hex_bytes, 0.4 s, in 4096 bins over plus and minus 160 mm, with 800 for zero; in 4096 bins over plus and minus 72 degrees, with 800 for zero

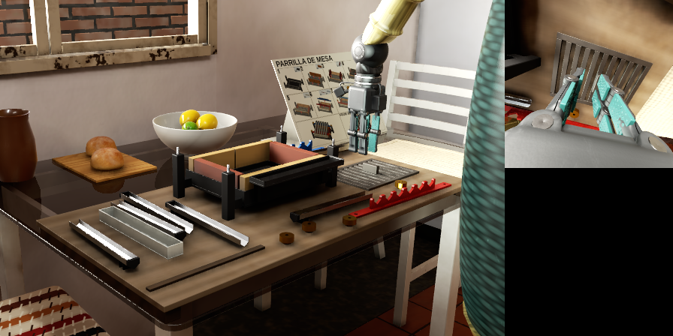R 281 399 1482, 0 100 -1, 74 0 68, 26. Base. Camera 515, 0 30 95, 100 -2 0

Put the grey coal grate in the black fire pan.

7898FE8E1800800800C4C800800800
